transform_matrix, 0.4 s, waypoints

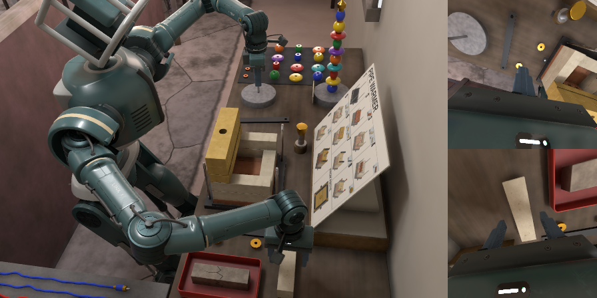R 548 -295 48, 0 1 -100, -100 1 0, 70. L 405 263 202, 1 0 -100, 15 -99 0, 0. Base. Camera 572 -861 955, -20 71 -68, 98 19 -9
right matrix: -0.006 -1.000 0.002 0.548 -1.000 0.006 0.005 -0.295 -0.005 -0.002 -1.000 0.048; gripper: 0.070
left matrix: 0.988 0.155 0.010 0.405 0.155 -0.988 -0.003 0.263 0.010 0.004 -1.000 0.202; gripper: 0.000
base: 0.000 0.000 0.000

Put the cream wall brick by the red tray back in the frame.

right matrix: -0.005 -1.000 0.002 0.548 -1.000 0.005 0.005 -0.295 -0.005 -0.002 -1.000 0.015; gripper: 0.060
left matrix: 0.988 0.156 0.011 0.405 0.156 -0.988 -0.003 0.264 0.010 0.004 -1.000 0.202
